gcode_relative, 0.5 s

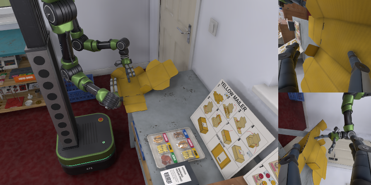R 298 -259 104, 18 97 -14, -15 16 98, 126, tips 0 -76 145, 12 74 146, -12 74 146. L 415 -110 73, 10 -76 -64, -7 64 -77, 126, tips 0 72 146, 12 -74 146, -12 -74 146. Base. Camera 213 -1367 977, 16 76 -63, 97 -22 -3

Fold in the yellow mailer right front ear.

T1 G91 G1 X19.4 Y46.8 Z12.0 A-0.1 B1.9 C3.8 S126.1
T1 M100 (thumb) 0.0 1.2 0.4
